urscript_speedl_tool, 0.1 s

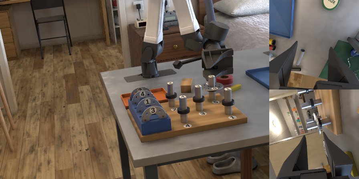R 190 429 1240, 0 17 -98, 1 98 17, 41. L 593 383 1319, -7 100 0, 97 7 24, 75. Camera 509, -4 35 94, 99 10 0

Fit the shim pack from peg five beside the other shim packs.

speedl(in_tool([0.010, 0.032, 0.028, -0.03, 0.07, -0.13]), a=5) # right
rq_move(116) # right
speedl(in_tool([0.000, 0.000, 0.000, 0.00, 0.00, 0.00]), a=5) # left
rq_move(0) # left
